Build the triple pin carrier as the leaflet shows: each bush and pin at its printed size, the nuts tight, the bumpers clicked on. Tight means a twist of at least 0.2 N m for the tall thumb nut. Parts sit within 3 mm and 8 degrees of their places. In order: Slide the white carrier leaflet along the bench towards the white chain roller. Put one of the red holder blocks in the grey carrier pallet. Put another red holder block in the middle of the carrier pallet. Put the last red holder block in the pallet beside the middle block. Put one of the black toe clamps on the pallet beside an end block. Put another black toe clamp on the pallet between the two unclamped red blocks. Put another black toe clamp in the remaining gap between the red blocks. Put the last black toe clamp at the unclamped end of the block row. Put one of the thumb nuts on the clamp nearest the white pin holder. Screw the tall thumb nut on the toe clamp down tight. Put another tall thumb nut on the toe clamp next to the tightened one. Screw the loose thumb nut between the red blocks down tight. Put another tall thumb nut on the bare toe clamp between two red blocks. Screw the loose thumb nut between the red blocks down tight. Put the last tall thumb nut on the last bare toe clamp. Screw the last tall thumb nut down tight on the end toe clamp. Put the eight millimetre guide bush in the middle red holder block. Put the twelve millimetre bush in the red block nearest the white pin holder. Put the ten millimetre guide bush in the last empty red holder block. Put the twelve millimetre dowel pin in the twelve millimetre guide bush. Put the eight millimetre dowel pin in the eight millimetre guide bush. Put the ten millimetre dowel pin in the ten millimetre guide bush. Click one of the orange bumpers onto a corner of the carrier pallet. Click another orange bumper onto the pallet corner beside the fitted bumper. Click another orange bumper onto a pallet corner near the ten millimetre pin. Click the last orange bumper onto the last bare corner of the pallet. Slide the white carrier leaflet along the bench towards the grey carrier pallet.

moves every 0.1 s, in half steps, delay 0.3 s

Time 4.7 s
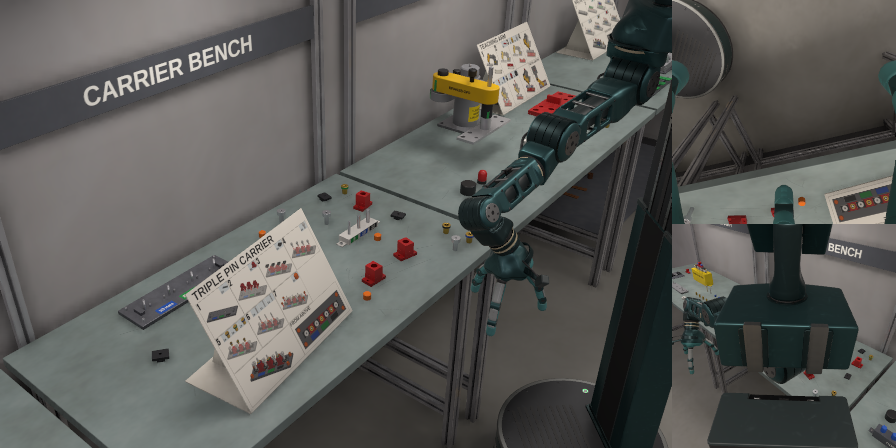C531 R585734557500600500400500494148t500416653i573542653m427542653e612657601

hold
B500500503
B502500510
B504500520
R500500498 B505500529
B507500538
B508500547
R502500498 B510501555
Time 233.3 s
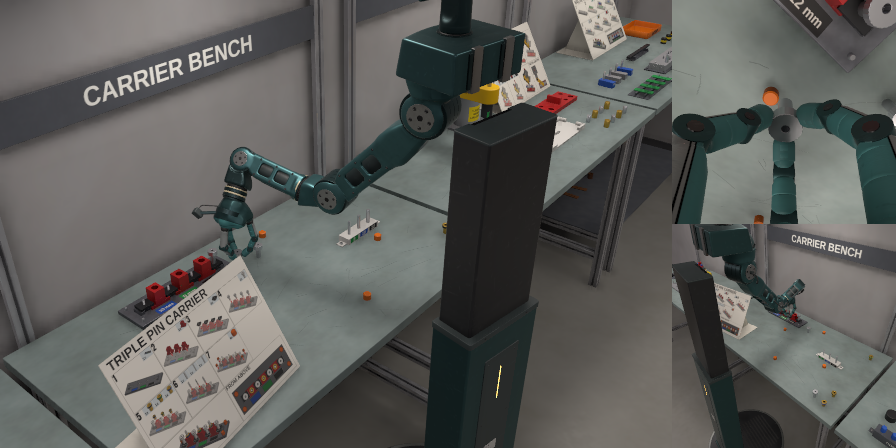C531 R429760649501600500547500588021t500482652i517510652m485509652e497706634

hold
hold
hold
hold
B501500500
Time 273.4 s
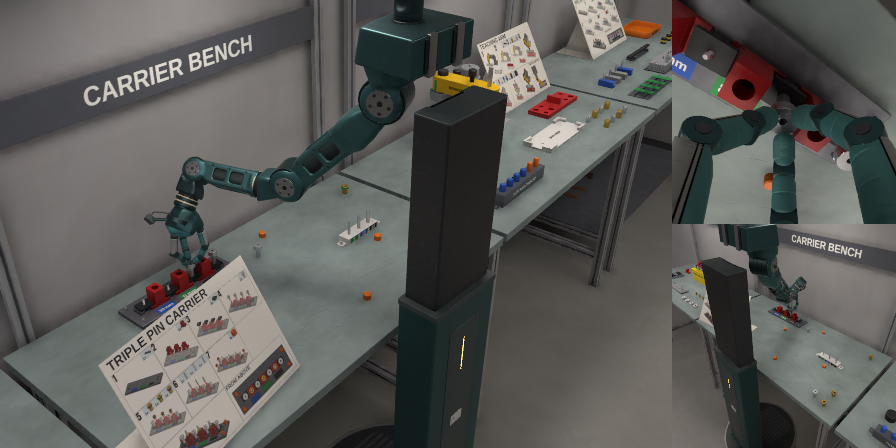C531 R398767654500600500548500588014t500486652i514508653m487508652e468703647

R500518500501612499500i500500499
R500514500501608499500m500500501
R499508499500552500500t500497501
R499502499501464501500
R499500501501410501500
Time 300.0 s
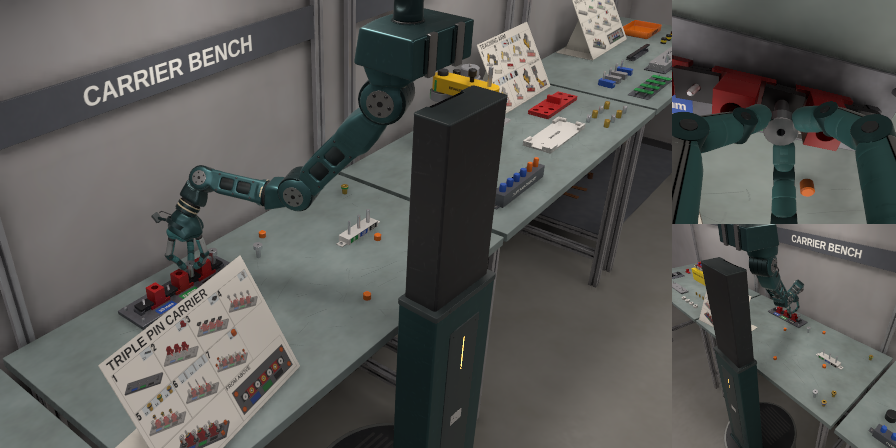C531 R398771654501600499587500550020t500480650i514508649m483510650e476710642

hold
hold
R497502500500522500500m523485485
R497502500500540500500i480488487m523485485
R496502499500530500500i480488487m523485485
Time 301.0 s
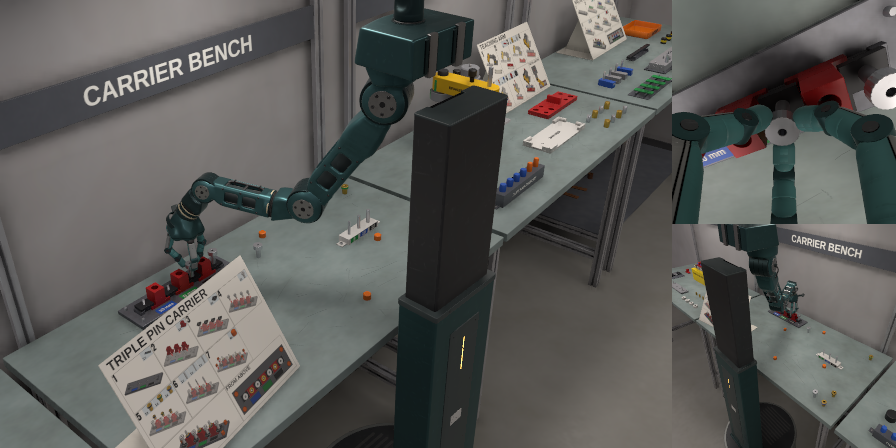C531 R398771654500600499600500493020t500481650i515508650m483510650e480714637

R497502500500494500500t500499500i501500500m499500500
R499498501500458500500
R499496501500420500500i499499500
R499496501499402501500
R500496500499400501500t500502499i498499499m502499499
R500498500499400501500
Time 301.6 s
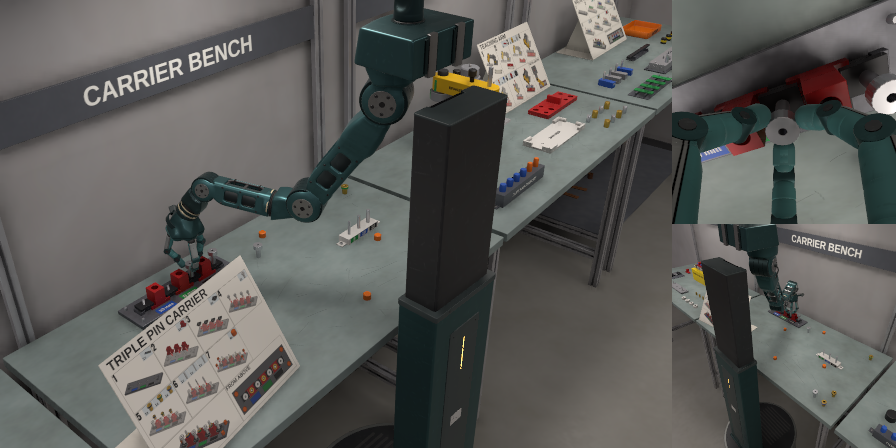C531 R398771654501600500600499507024t500479650i517510650m482511651e479714638

R500498500499402501500t500503499
R499500501499418501500i497498499m502499500
R499502501499436499500t500503499m502499500
R500502500499444499500t500503499i497498499
R503502500500456500500t500501500m504498499
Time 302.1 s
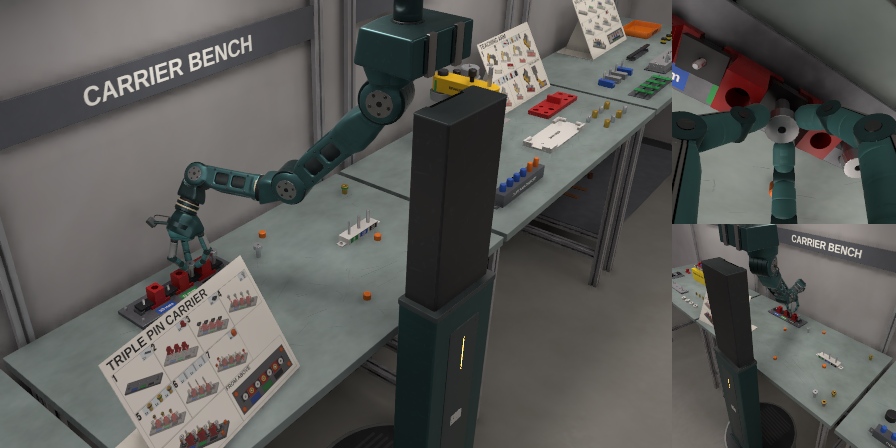C531 R398771654500600500547500588024t500479650i516509650m482510650e467701647

R503502500500478500500t500506498i492495496m510494495
R500504500t500512495i485491492m516491491
Rt500514494i483490490m517490490
R500502500500510500500t500515493i481489489m519489489
R500502500501530499500t500517491i479488486m522487486
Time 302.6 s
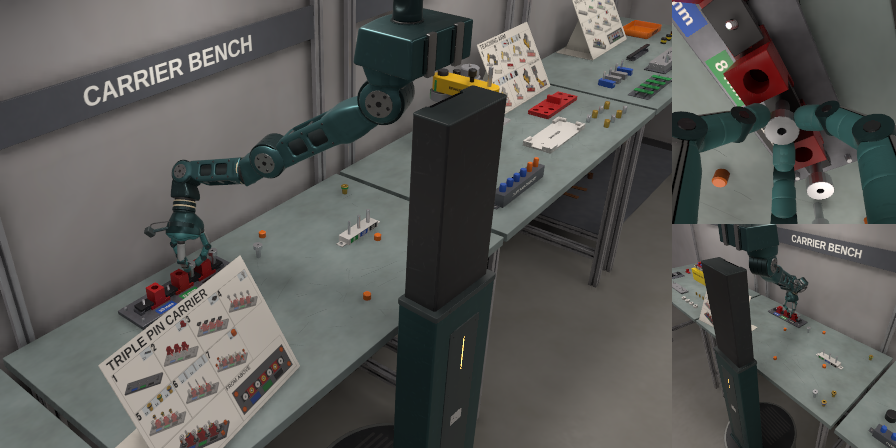C531 R398771654500600499511501599022t500479651i515509650m483510651e458690650

R500502500500546500500t500518490i478487485m523486485
R501502499500554500500
R500502500500568500500t500518491
R500502500500582500500
R500502500500588500500
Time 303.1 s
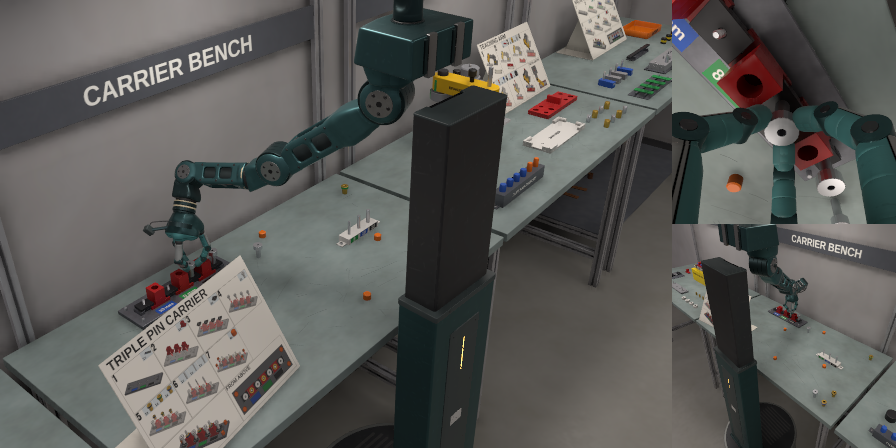C531 R398771654500600500530500595020t500481650i514508650m484509650e463697649

R500502500500590500500
R500502500501590501500
R499502499501586501500
R499500499501554501500
hold
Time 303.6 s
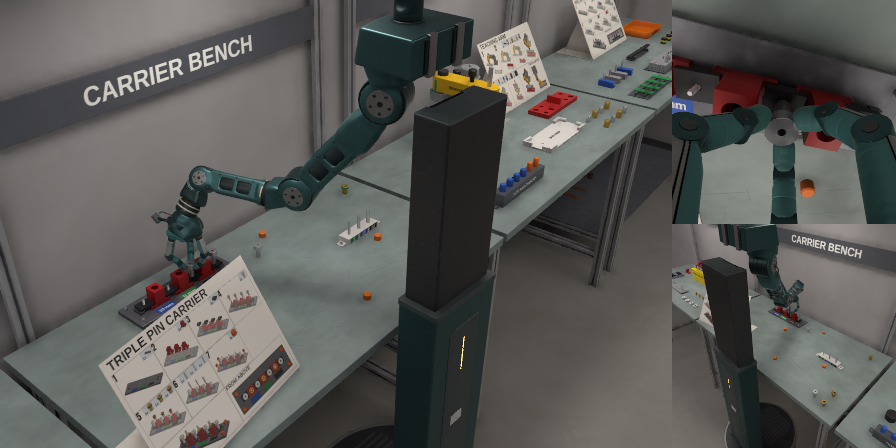C531 R398771654501600499586500550020t500481650i514508649m484509650e475710642

R496500496500506500500i480488487m524485484
hold
hold
R496502496500522500500
R496502496499540501500t500519490i481488487m524485484
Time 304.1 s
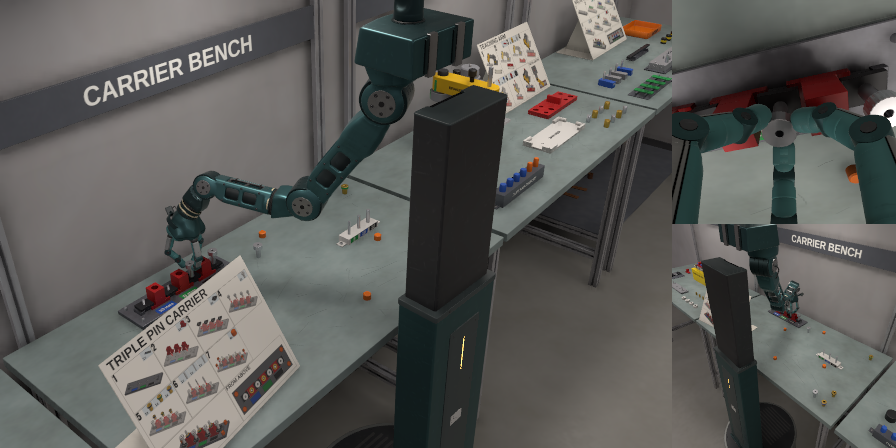C531 R399771654500600500599500513020t500480650i513507649m483510650e479714639

R494500497500532503500m523485485
Ri482488488m523485485
R494500497500504500500i481488488m523485485
Ri480487487m523485485
Rt500514493i484490490m518488489
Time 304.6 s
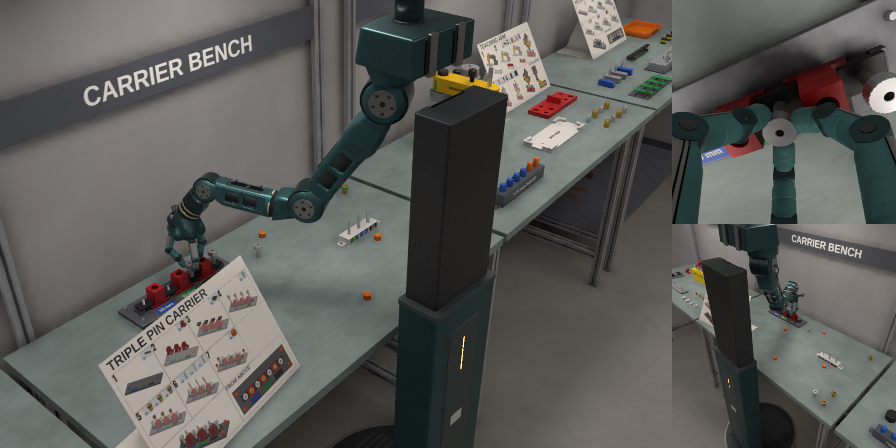C531 R399771654500600500600500495020t500480650i513508649m483510650e480715637

Rt500505498i494496497m506496497
Rt500499500i501500500m499500500
Rt500499500
Rt500499500m499500500
Ri499500500
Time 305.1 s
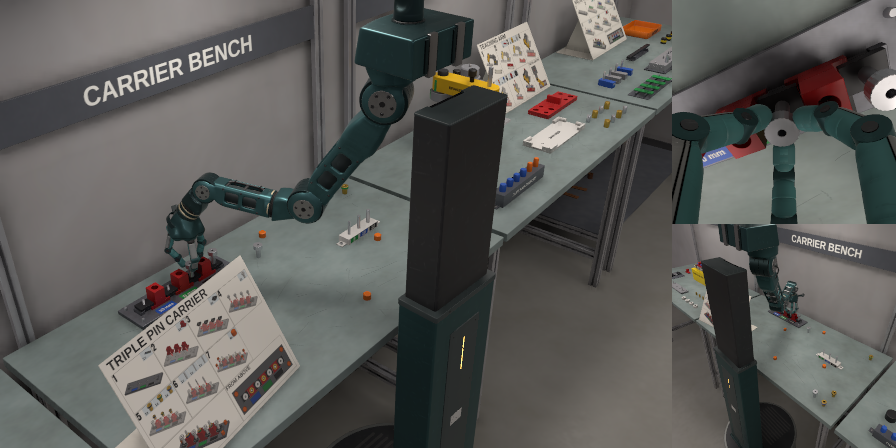C531 R398771654500600500600500493022t500480651i515509650m482510651e480714637

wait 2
Ri499499499 E491504
Rm501499499 E468515
Ri498499499 E440528
E422536
E426534
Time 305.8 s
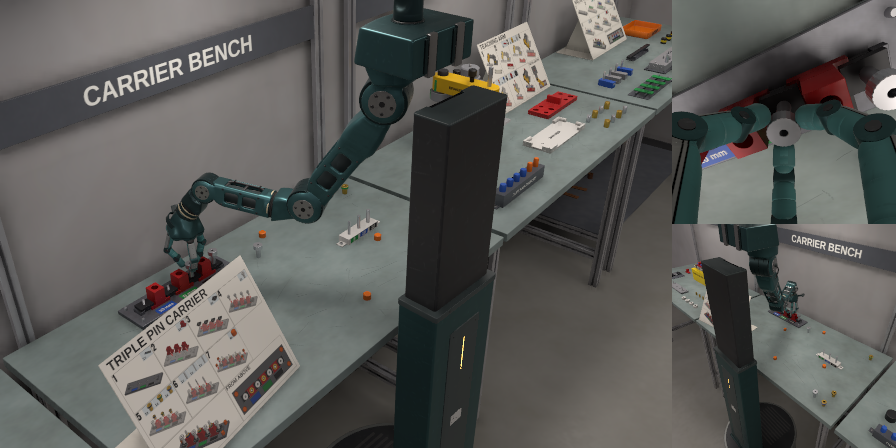C531 R398771654500600500600500493025t500479650i517510650m481511651e480714637

E450523
Ri497499499m502499499
hold
hold
hold
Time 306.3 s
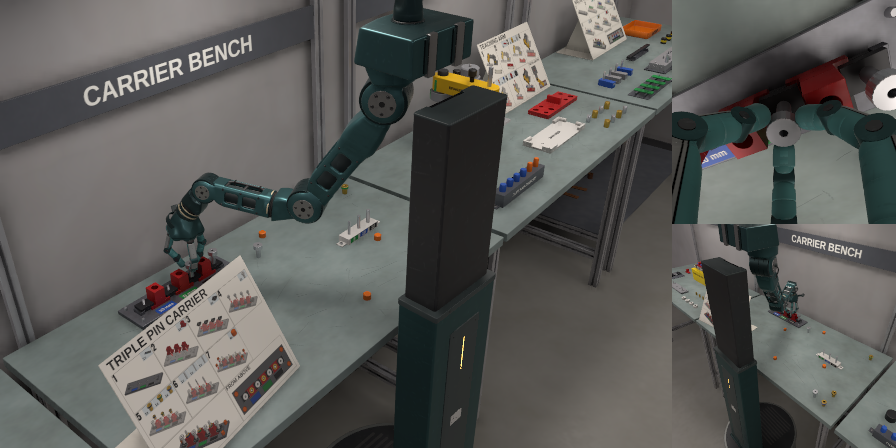C531 R398771654500600500600500493025t500479650i516510650m481511650e480714637

Ri497498499
hold
R500498500m502499500
R500484500
R501468503t500498500i499499499m500500499
R506470517500504500500m499500500
R516484536501508498500t500497501i505503501m497502501
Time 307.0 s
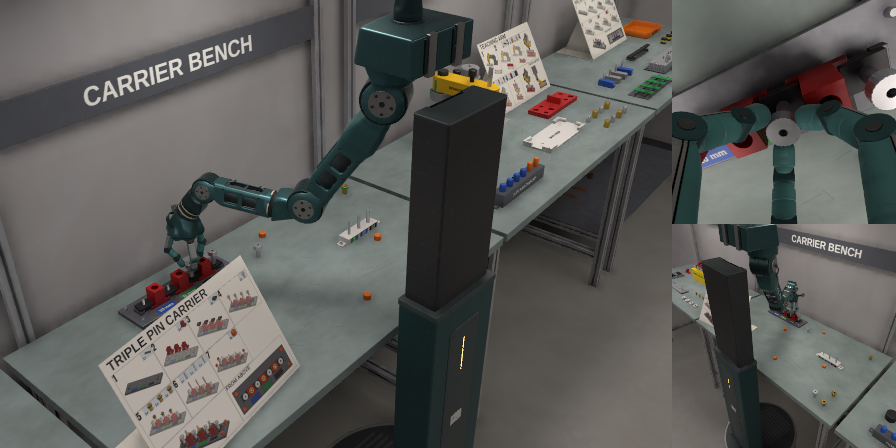C531 R398771654500600500600500493024t500479651i516509650m481511651e480715637

R529494561501512498500t500496501i507504502m496502502
R543498586500518500500t500496501i507504502m496502501
R556500602500522500500t500497501i505503502m497502501
R563500607500524500500t500498501i504502502
R571500604500524500500m498501501
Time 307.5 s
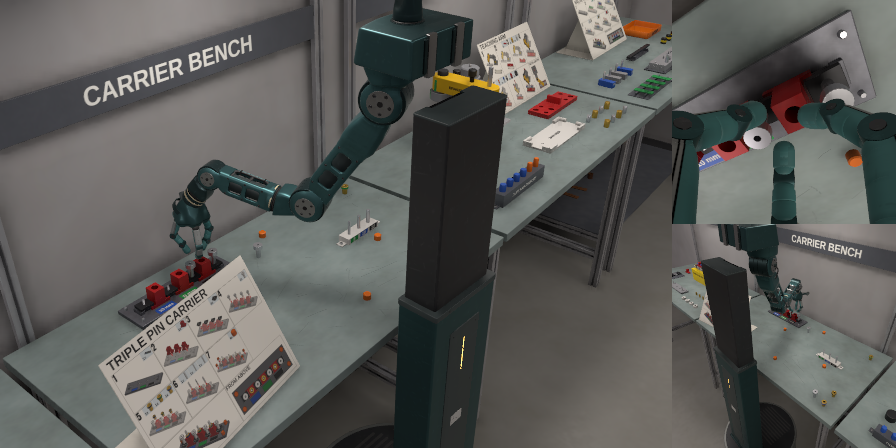C531 R404766667500600500599500483033t500474651i521512651m478513652e483716641

R577500598501524498500
R583502594501524498500
R587500591501526498500
R593500585501526498500
R598500578502526501500
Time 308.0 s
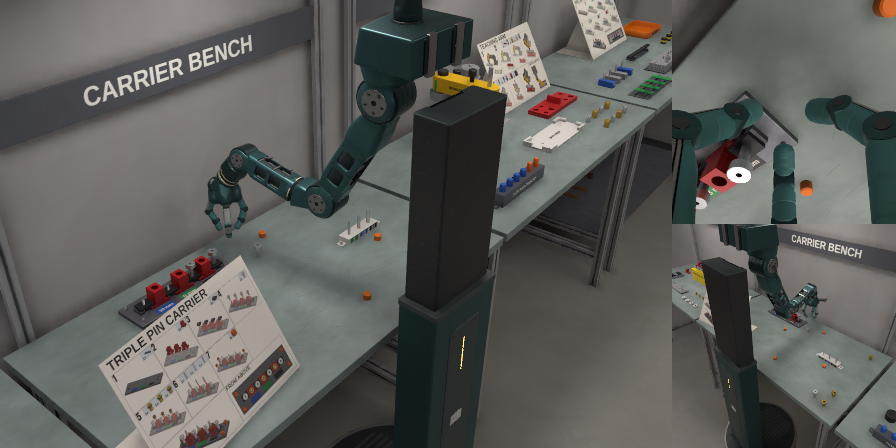C531 R424766695500600499592500461039t500472652i524514653m476514653e493718650

R602500573502526501500
R607500567501526498500
R610500559501526498500
R612502554501526498500
R615500546501526498500
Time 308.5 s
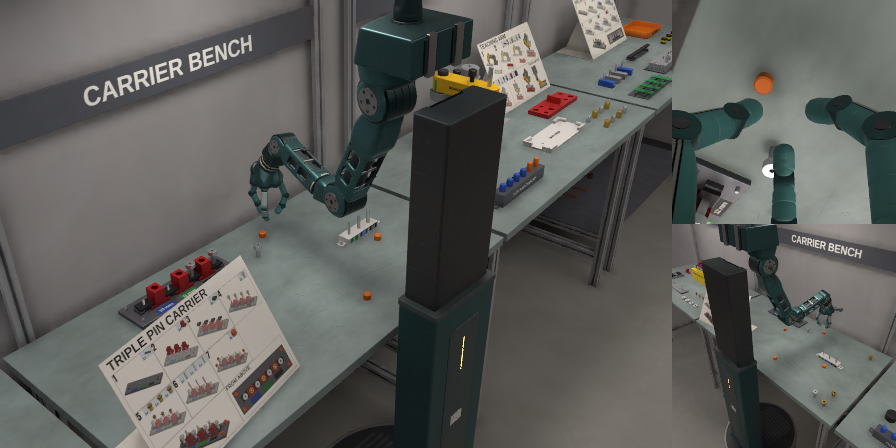C531 R449766715499600499581500441039t500472652i524514653m476514653e503721653

R618500539501526498500
R621500531501528498500
R624500524501528498500
R624500513501528498500
R624500507501528498500
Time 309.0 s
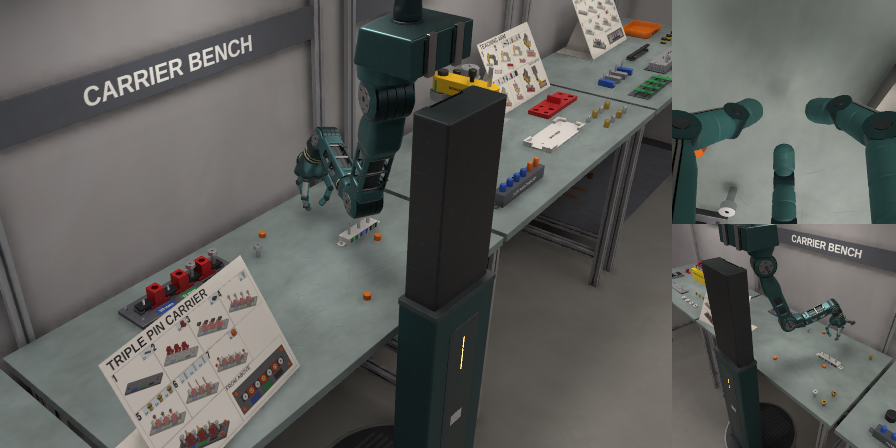C531 R481766728499600500563500423039t500472652i524514653m476514653e514723654

R626500499499528497500
R624500492499528497500
R623500483501530498500
R621500473501530498500
R619500466499530497500
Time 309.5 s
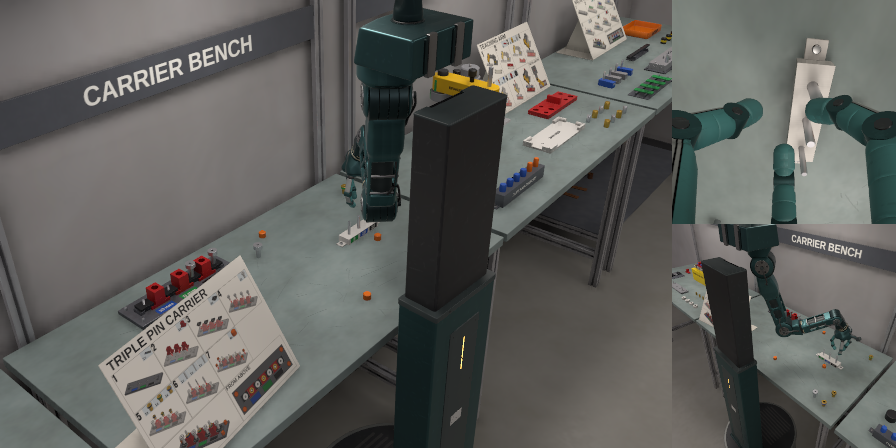C531 R516766730500600500540500408039t500472652i524514653m476514653e524725651

R617500456498530499500
R613500448500530500500
R610500441501532498500
R605500432499532497500
R599500425499532497500
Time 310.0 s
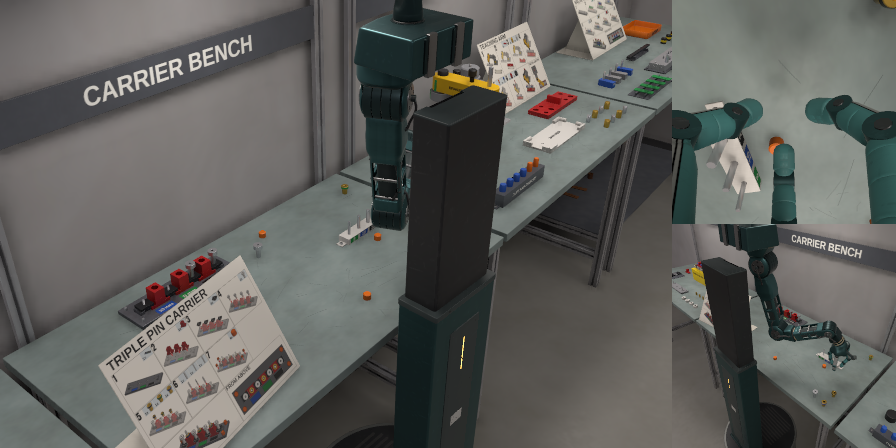C531 R549766721499600500512500401039t500472652i524514653m476514653e531726644

R589502424499530497500
R575508425498528499500
R555524442498522499500
R533536461499514497500
R514530482499506497500
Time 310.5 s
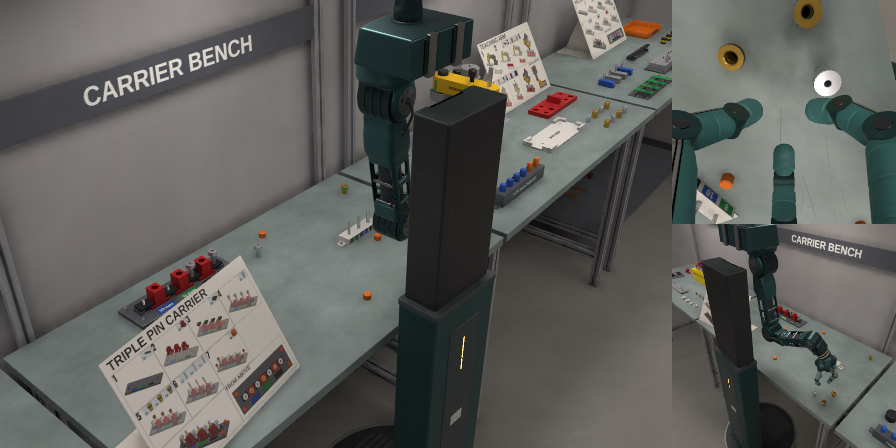C531 R578766699499600500480500402039t500472652i524514653m476514653e533728634

R504516495
R500506500
hold
hold
R500500500
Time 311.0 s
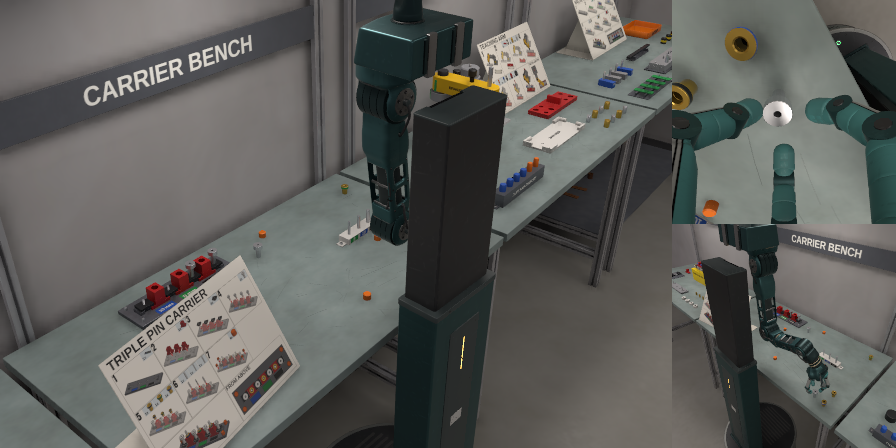C531 R583772694500600500473500404039t500472652i524514653m476514653e532728632

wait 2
R497510507
R497520514t500503500i497498500m503498500
R498524510t500505500i495497500m505497500
R499524504t500505500
R498514499t500505500i495497500m505497500
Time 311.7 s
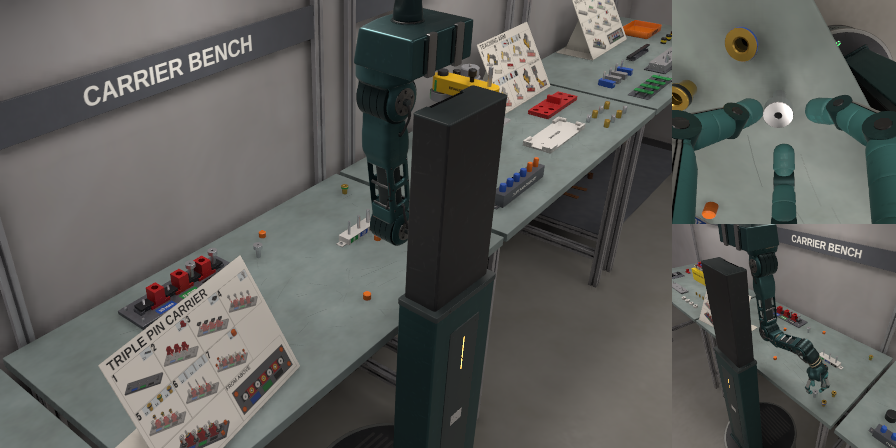C531 R583773694500600500473500404039t500472652i524514653m476514653e532728632

Rt500505500i495497500m505497500
R500500500t500505500i495497500m505497500
Rt500505500i499499500m501500500
Rt500504498i493496496m507496496
Rt500508496i486492493m513493493
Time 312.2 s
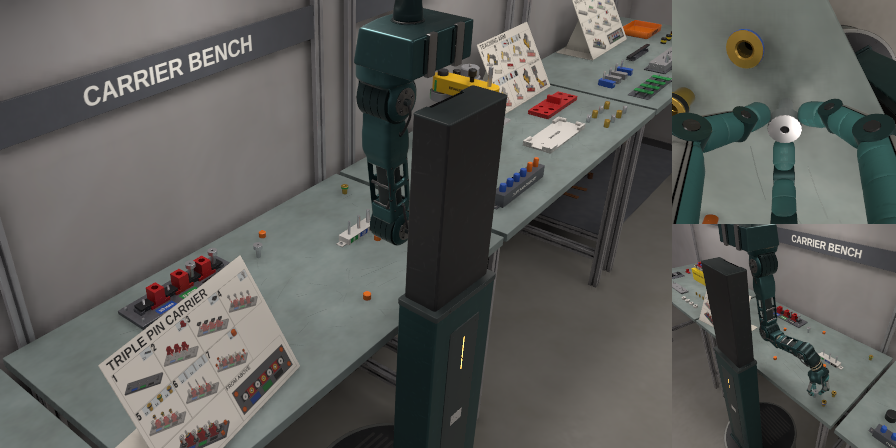C531 R582778695500600500474500404025t500480652i518511653m482510653e531728632

R500498500t500512493i481489489m518490490
R497480503500498500500i483490490
R492456510500494500500
R480426529500482500500
R463402550500470500500
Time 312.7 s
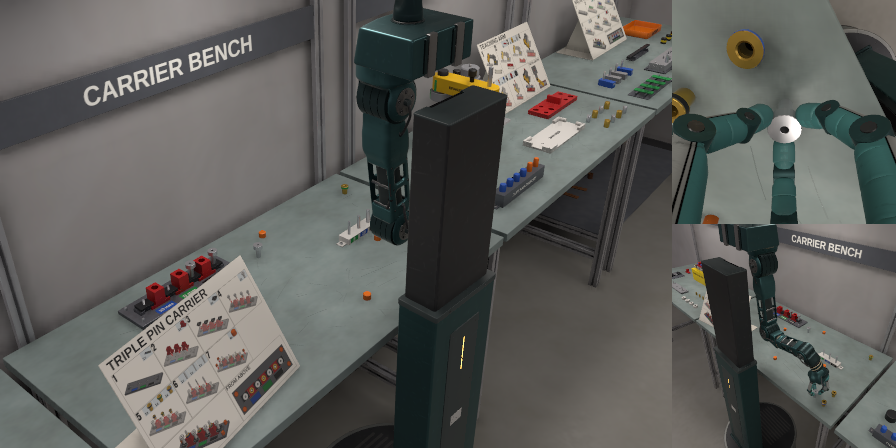C531 R582778696500600500474500404021t500482652i517510653m483510652e531728632

R436392567500458500500
R414392575499448502500
R397404569499442502500
R388424559499442502500
R382454547499444502500
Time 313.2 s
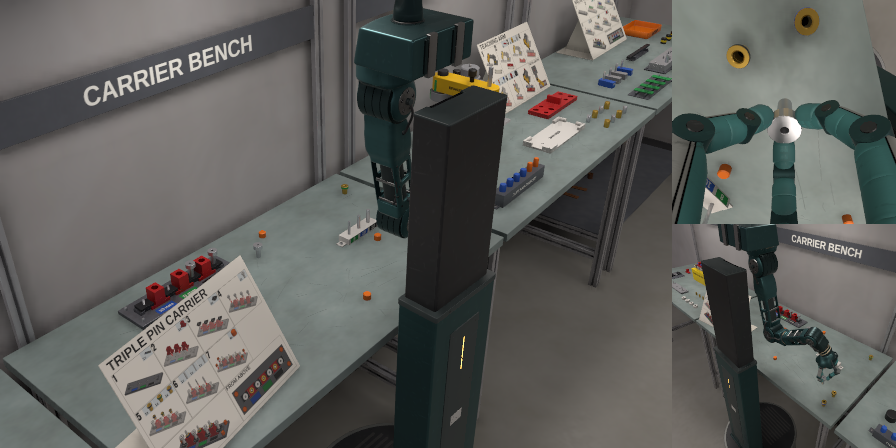C531 R571754708501600500500500400021t500482652i516509652m484509652e537726644

R377480537499444502500
R375494527499444502500
R374498519499446502500
R371500509501448503500
R372500503501448503500
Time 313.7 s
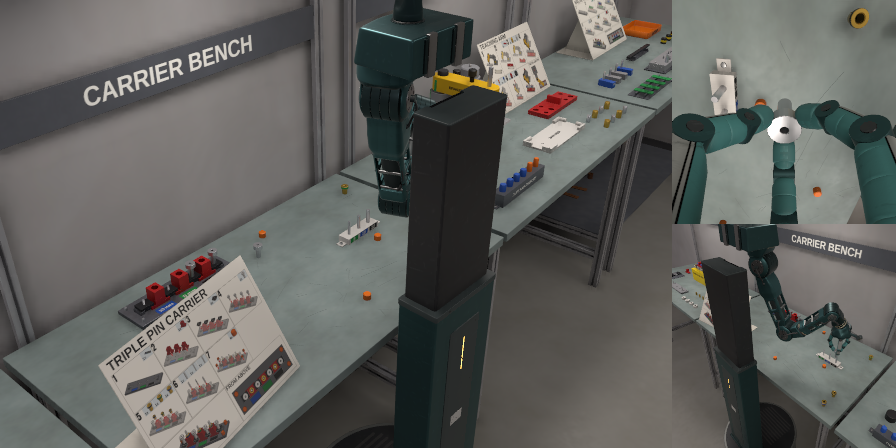C531 R543740720501600500547499412021t500482652i516509652m484509652e535723655

R371500494499448502500
R372500487499448502500
R374500482501450503500
R374500475499450502500
R375500467499450502500
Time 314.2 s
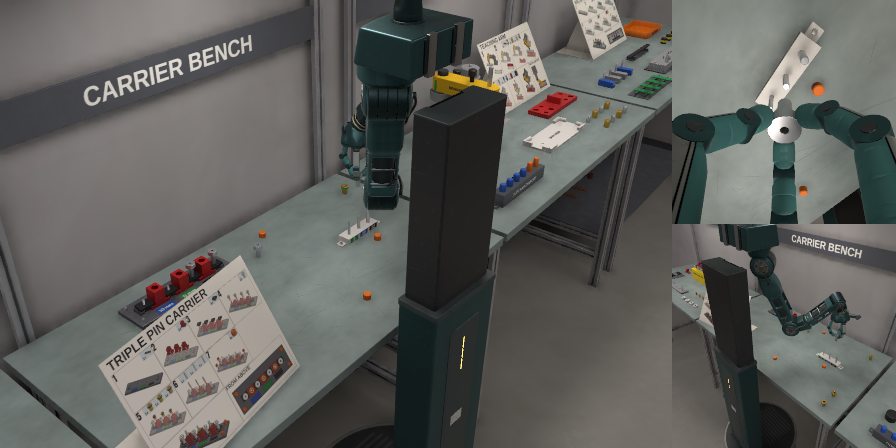C531 R508740722501600500584499445021t500482652i516509652m484509652e524721660

R379500462499452502500
R382500457499454502500
R384500451499454502500
R386500446499454502500
R388500440499456502500
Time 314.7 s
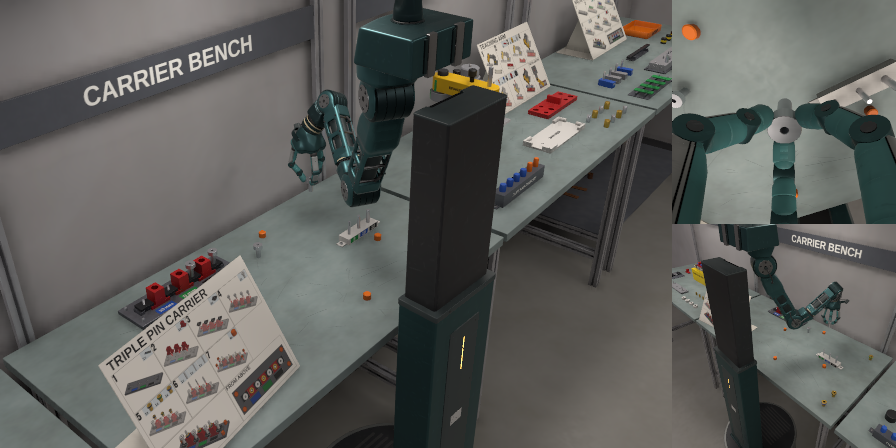C531 R471740714501600500600499494021t500482652i516509652m484509652e508718662

R392500435499456502500
R394498432499456502500
R395498428499458502500
R401500424499460502500
R405498419499460502500
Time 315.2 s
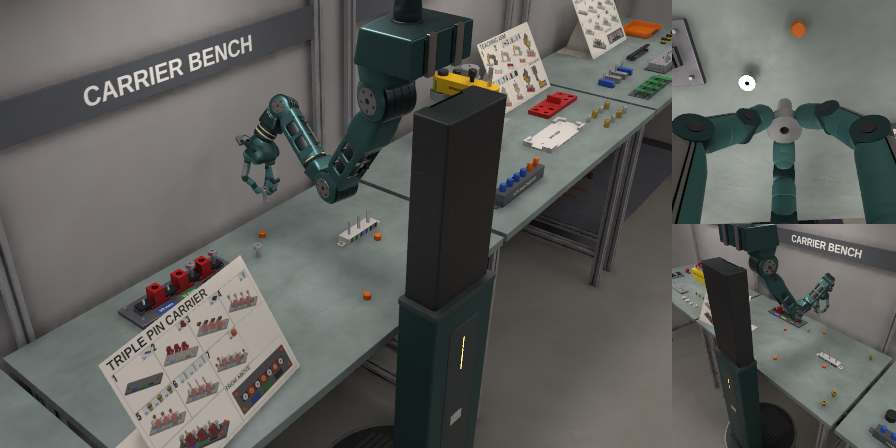C531 R443740699501600500594499533021t500482652i516509652m484509652e496715661

R407498415499460502500
R411498410499460502500
R414498407499462502500
R420498403499462502500
R425500401499462502500
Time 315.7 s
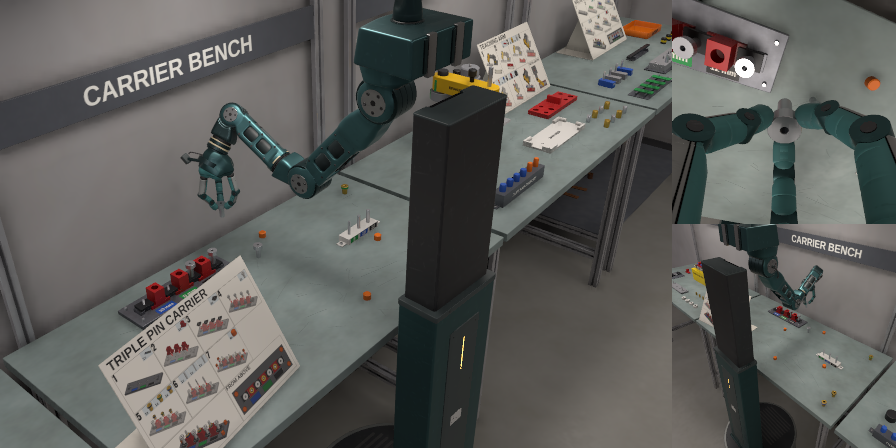C531 R415740678501600500574499567021t500482652i516509652m484509652e479708656

R430500401499464502500
R439498405499468502500
R454498421499474502500
R467498442499482502500
R484498470499490502500
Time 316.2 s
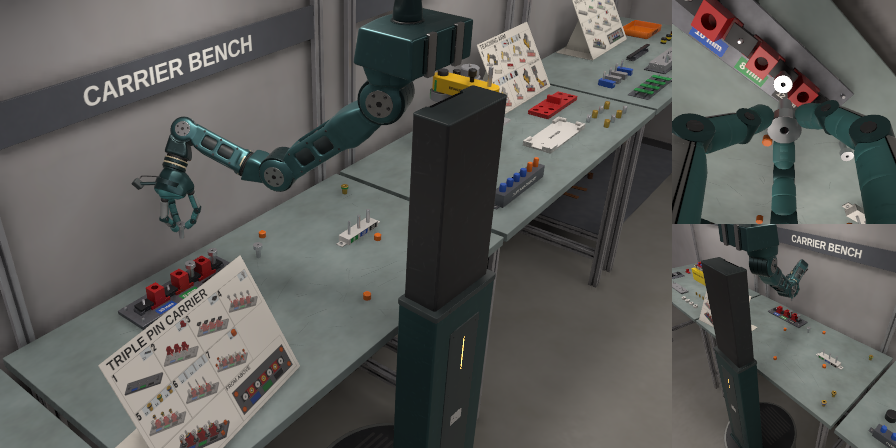C531 R393740651501600500545499589021t500482652i516509652m484509652e462697646

R494498489
hold
hold
hold
hold
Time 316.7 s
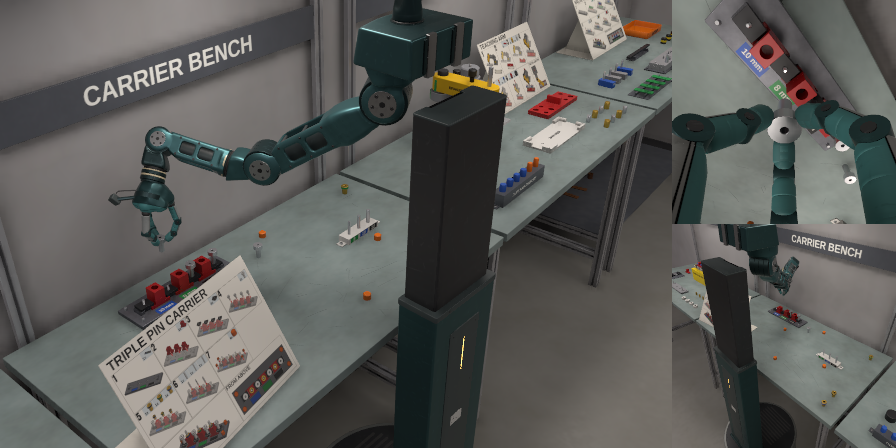C531 R385740637500600500531500595021t500482652i516509652m484509652e455690640

hold
R502508501e499508502
R502524501e499524502
R502540501e499536502
R500550500i483492491e500538500
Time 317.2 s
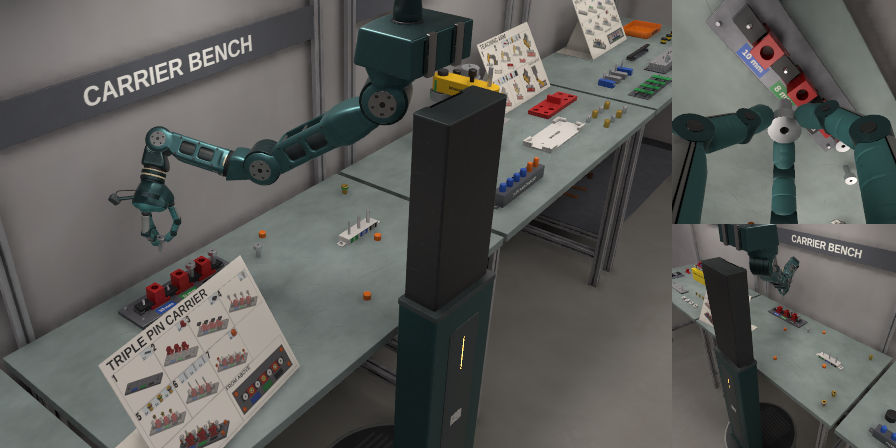C531 R385740637500600500532500595021t500482652i516509652m484509652e455690640

R497542501e499536502
R500538500e499538502
R500534500e500538500
R500534500e499538502
R500532500e499538502
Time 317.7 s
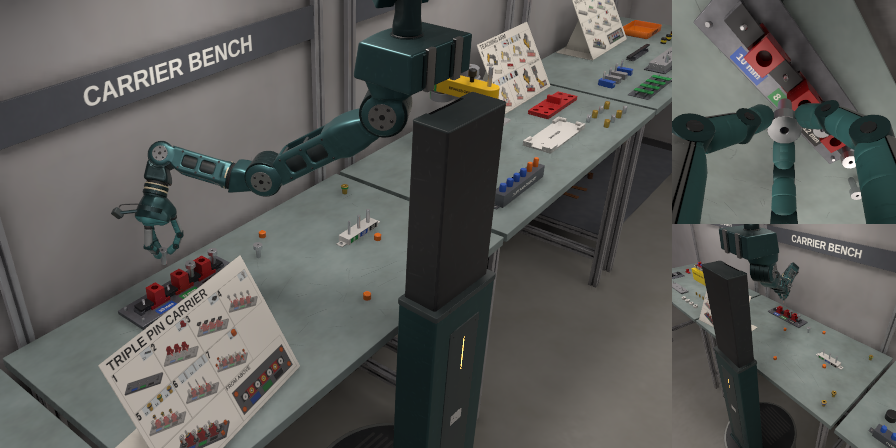C531 R385751637500600500532500595021t500482652i516509652m484509652e455698640

R500526500e499536502
R500512500e499522502
Rt500511495i483492491
Ri483492491
Ri483492491
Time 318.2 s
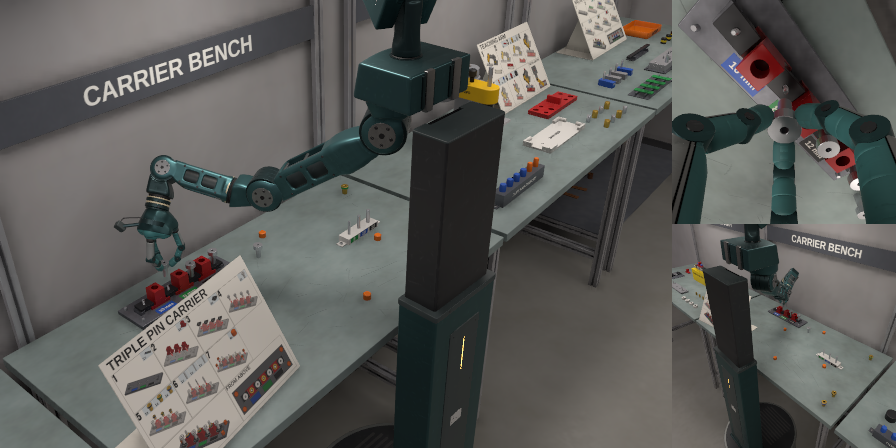C531 R385760637500600500532500595021t500482652i516509652m484509652e455709640

Ri483492491
R500502500500498500500i483492491
R502512501i483492491
R502520501i483492491
R502516501i483492491
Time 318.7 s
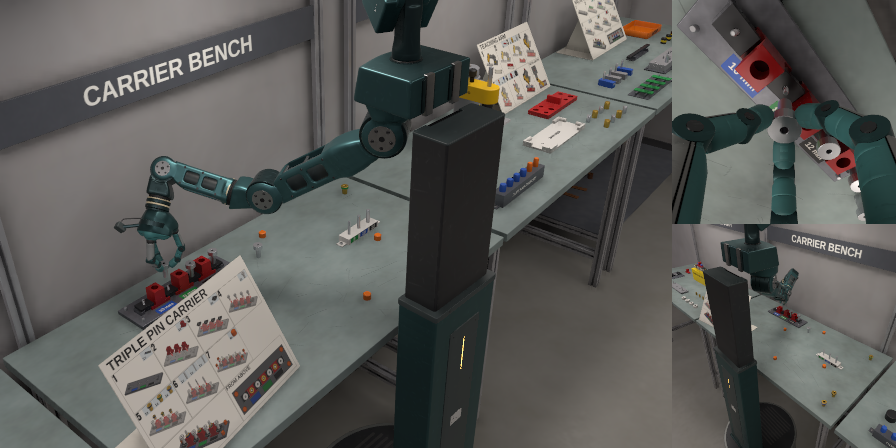C531 R385760637500600500532500595021t500482652i516509652m484509652e455710641

R500506500i483492491
Ri483492491
Ri483492491
Ri483492491
Ri483492491
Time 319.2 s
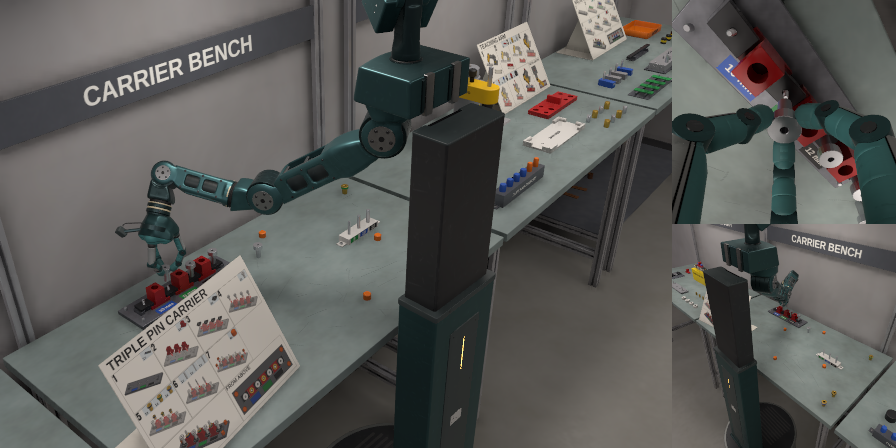C531 R386763637500600500531500595021t500482652i516509652m484509652e455710641

Ri483492491
Ri483492491
R503500499i483492491
Ri483492491
Ri483492491
Ri483492491
Ri483492491
Ri483492491
R499504502498500499500i483492491
R497512503497500497500i483492491
R498516506i483492491
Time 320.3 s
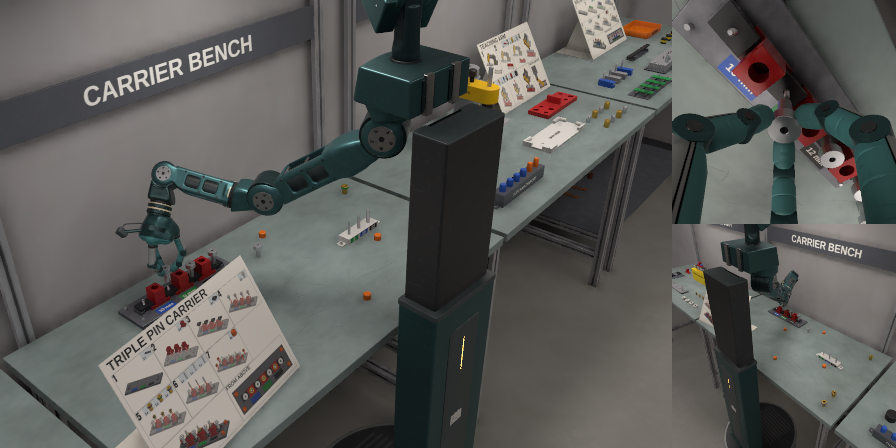C531 R386763637500600500531500595021t500482652i516509652m484509652e456711640

R499514504501500498500i483492491
R500514500i483492491
R501512498i483492491
R500510500i483492491
R500506500i483492491
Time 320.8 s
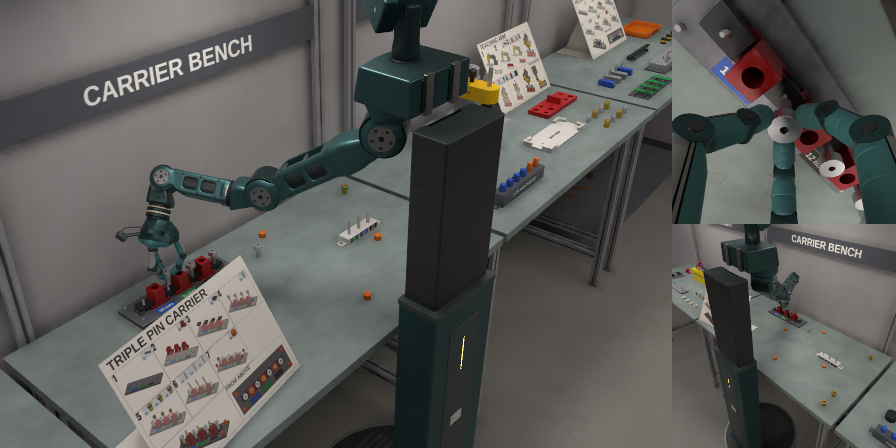C531 R385767638502600499531500595021t500482652i516509652m484509652e454708641

R500504500i483492491
R500506500i483492491
R500506500i483492491
Ri483492491
Ri483492491m517490490
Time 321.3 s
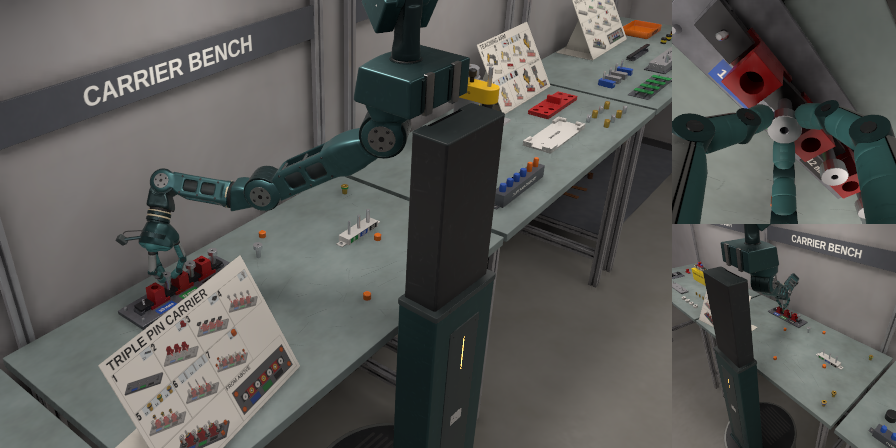C531 R385769638502600499531500595021t500482652i516509652m484509652e454708641

R500500500i483492491
Ri483492491
Ri483492491
R500500500500524500500i483492491
R500500500500566500500i483492491
R500500500500594500500i483493491
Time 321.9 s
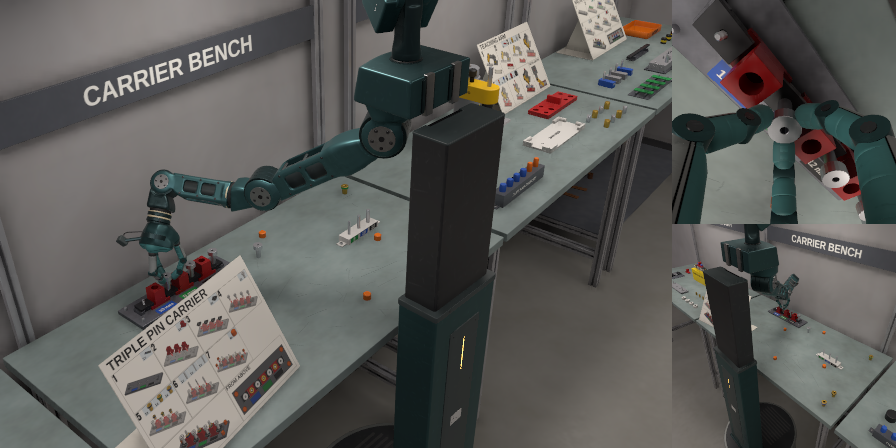C531 R385770638502600499531500595021t500482652i516509652m484509652e454708641

R500500500500602500500i483492491
R500500500500604500500t500506498i491496496m509495496
R500500500500604500500t500501500i499500500m501500500
R500500500500580500500t500499500i501500500m499500500
R500498500500538500500t500498500i501501500m499501500
